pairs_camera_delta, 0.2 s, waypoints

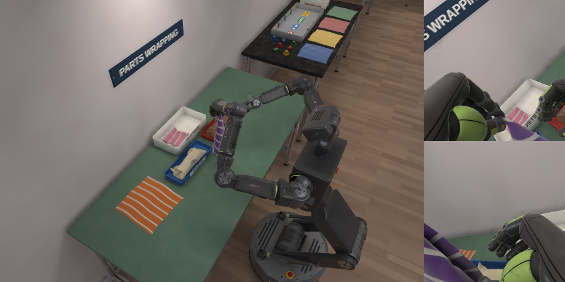R 52 -105 1680, -51 83 -22, -85 -46 25, 36, tips 15 21 124, 21 72 125, 4 72 125, -13 72 122, -27 74 109. L 36 -141 1522, -13 41 90, 58 77 -27, 0, tips 16 -44 125, 20 -56 127, 4 -43 123, -13 -47 122, -28 -49 110. Base. Camera 1407, -1 -69 -73

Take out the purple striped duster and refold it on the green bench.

R: position x=-4 y=-1 z=-3 rotation rx=+0.3 ry=-3.9 rz=-4.6 grip=+1 thumb thumb_x=+0 thumb_y=+0 thumb_z=+0 middle middle_x=+0 middle_y=+0 middle_z=+0 ring ring_x=+0 ring_y=+0 ring_z=+0 little little_x=-1 little_y=+0 little_z=+0 | L: position x=+0 y=+0 z=+0 thumb thumb_x=+1 thumb_y=-19 thumb_z=-8 index index_x=+0 index_y=+15 index_z=-5 middle middle_x=+0 middle_y=+0 middle_z=-1 ring ring_x=+0 ring_y=+0 ring_z=+0 little little_x=+0 little_y=-1 little_z=+0 | base forward=+0 left=+0 turn_left=+0.0
